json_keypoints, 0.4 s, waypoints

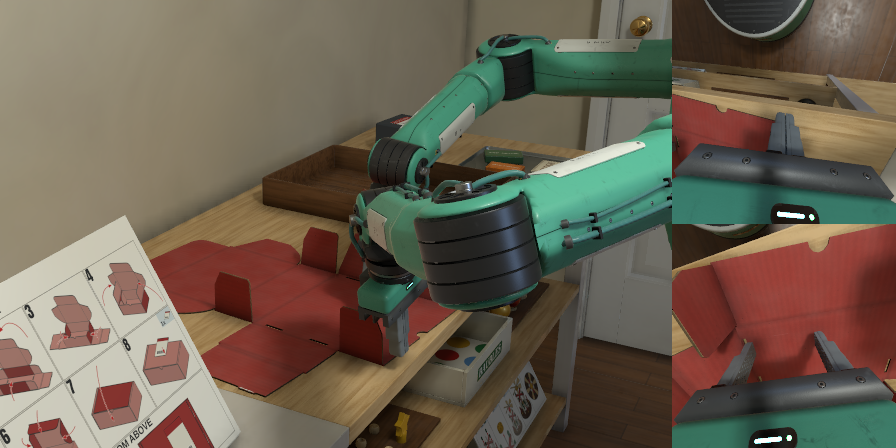R 548 90 32, 8 -1 -100, 14 99 0, 80. L 447 275 40, -3 -20 -98, 14 97 -20, 0. Base. Camera 19 1403 664, 40 -85 -35, -90 -43 2
{"right": {"points": [538.3, 91.6, 151.7, 541.2, 40.8, 32.2, 554.8, 139.4, 32.0]}, "left": {"points": [450.7, 299.2, 157.6, 448.7, 284.5, 38.1, 445.8, 265.1, 42.2]}, "base": [0.0, 0.0, 0.000]}

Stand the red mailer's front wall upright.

{"right": {"points": [541.0, 117.8, 149.5, 554.8, 50.7, 31.6, 572.7, 179.1, 31.8]}, "left": {"points": [452.6, 303.9, 157.2, 450.6, 291.6, 37.2, 447.1, 267.4, 42.4]}, "base": [0.0, 0.1, 0.000]}
